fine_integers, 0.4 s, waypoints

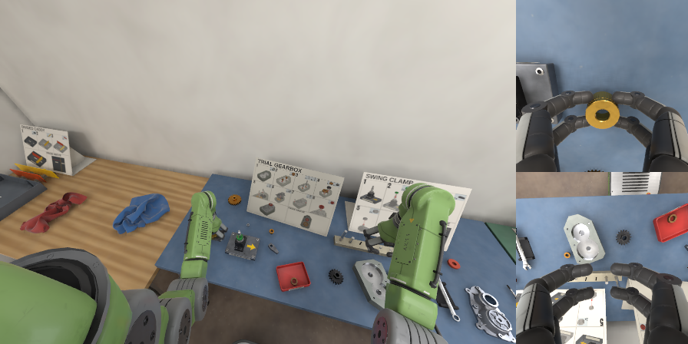R 486 -306 230, 0 0 -100, 0 100 0, 22, tips 18 -19 131, 18 19 130, -18 19 130, -18 -19 131. L 491 329 27, 0 0 -100, 1 100 0, 23, tips 19 20 130, 18 -19 130, -18 -20 130, -18 20 131. Base. Camera 115 21 834, 72 18 -67, 24 -97 0
48605,-30618,23000,0,-31391,9,2196,1842,-1917,13075,1842,1879,13048,-1842,1879,13048,-1842,-1902,13054,49142,32885,2685,-121,-31414,-43,2300,1898,1986,12981,1842,-1914,13045,-1842,-1970,13047,-1842,2038,13076,0,0,0

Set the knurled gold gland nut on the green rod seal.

48549,-30645,23015,0,-31400,4,2194,1842,-1959,13100,1842,1882,13039,-1842,1882,13039,-1842,-1935,13043,48974,29762,11566,9262,-30073,38,814,1799,1385,12681,1842,-605,12445,-1842,-658,12446,-1842,638,12383,11,-8,-1
